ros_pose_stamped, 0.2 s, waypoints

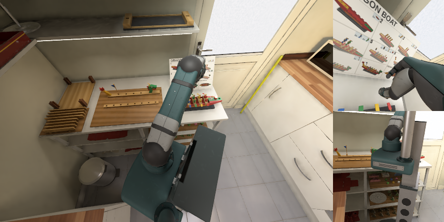R 67 -704 980, 0 0 -100, -1 -100 0, 20, tips 15 22 124, 15 71 126, 6 44 74. Base. Head -65 55. Camera -30 107 1671, 24 -52 -82, -91 -42 0
pose: {position: {x: 0.0671, y: -0.7035, z: 0.9800}, orientation: {x: -1.000, y: 0.003, z: 0.002, w: 0.002}}
gripper: {position: 0.0199}
thumb: {thumb_x: 0.0149, thumb_y: 0.0222, thumb_z: 0.1244}
index: {index_x: 0.0151, index_y: 0.0707, index_z: 0.1256}
middle: {middle_x: 0.0065, middle_y: 0.0436, middle_z: 0.0738}
base: {forward: 0.0000, left: 0.0000, turn_left: 0.000}
head: {pan: -1.134, tilt: 0.961}

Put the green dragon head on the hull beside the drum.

pose: {position: {x: 0.0670, y: -0.7036, z: 0.9800}, orientation: {x: -1.000, y: 0.002, z: 0.003, w: 0.002}}
gripper: {position: 0.0204}
thumb: {thumb_x: 0.0150, thumb_y: 0.0220, thumb_z: 0.1245}
index: {index_x: 0.0150, index_y: 0.0705, index_z: 0.1255}
middle: {middle_x: 0.0064, middle_y: 0.0430, middle_z: 0.0741}
base: {forward: 0.0000, left: 0.0000, turn_left: 0.025}
